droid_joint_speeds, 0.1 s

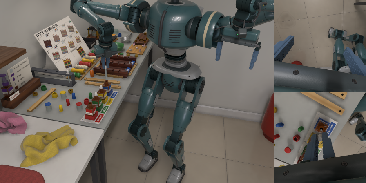R joints 110 54 -111 131 -82 89 13, 321 -226 183, -8 -16 -98, -87 49 -1, 11. L joints 16 119 5 114 125 -98 24, 305 396 373, 0 0 -100, 0 -100 0, 110. Torso joints 405. Base. Camera 1174 567 753, -70 -48 -53, -57 82 1

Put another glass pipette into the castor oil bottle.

[-0.07, -0.01, -0.04, -0.01, -0.09, -0.05, 0.00, 0.92, -0.01, 0.00, 0.00, 0.00, 0.00, 0.00, 0.00, 0.00, 0.000, 0.000, 0.000, 0.00]
